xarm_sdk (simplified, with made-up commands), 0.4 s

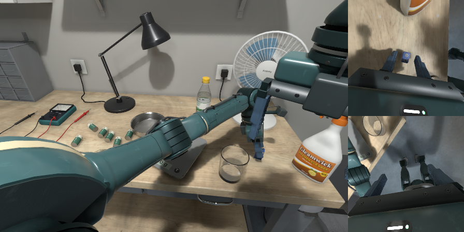R 350 43 319, 0 0 -100, 0 -100 0, 110. L 649 123 43, 10 -38 -92, -96 -29 1, 47. Camera 97 58 494, 63 54 -55, 65 -76 0
right.set_servo_cartesian([349.8, 43.1, 319.5, 180.0, 0.0, 0.0])
right.set_gripper_position(850)
left.set_servo_cartesian([649.4, 123.0, 43.0, 179.4, -22.9, -72.9])
left.set_gripper_position(365)

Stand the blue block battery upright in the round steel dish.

left.set_servo_cartesian([651.2, 118.4, 27.7, 179.6, -22.9, -72.9])
